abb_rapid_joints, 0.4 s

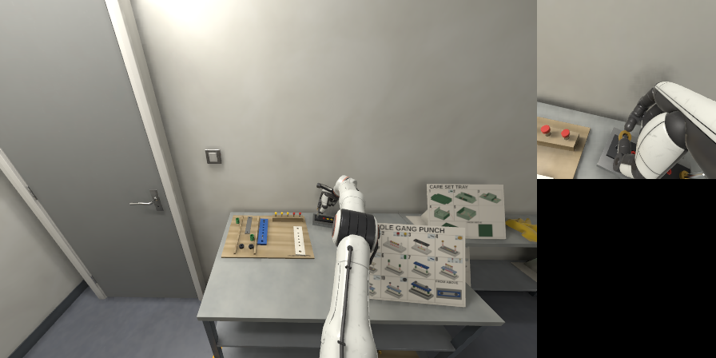R joints 36 55 51 13 49 -28, 792 -405 88, 10 27 -96, 87 -49 -5, 6, tips 25 46 154, 25 84 157, 9 64 91, -14 61 81, -31 58 73. Torso joints 510. Base. Camera 30 129 756, 85 -24 -46, -27 -96 0
MoveAbsJ [36.2,55.2,51.4,12.7,49.1,-28.3], vmax, fine, tool0;
g_MoveTo 6.3;
Set_thumb [24.5,46.1,154.4];
Set_index [25.3,83.6,156.8];
Set_middle [8.8,63.8,90.8];
Set_ring [-14.1,61.0,80.8];
Set_little [-30.8,58.5,73.2];
Set_torso [510.2];
Set_base [0.0,0.0,0.0];

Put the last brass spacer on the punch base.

MoveAbsJ [36.2,56.1,51.9,13.8,47.6,-28.8], vmax, fine, tool0;
g_MoveTo 0.0;
Set_thumb [24.8,50.3,152.6];
Set_index [25.6,79.6,154.9];
Set_middle [8.8,63.8,91.0];
Set_ring [-14.2,61.1,80.5];
Set_little [-30.2,58.4,73.3];
Set_base [0.1,-0.1,0.0];
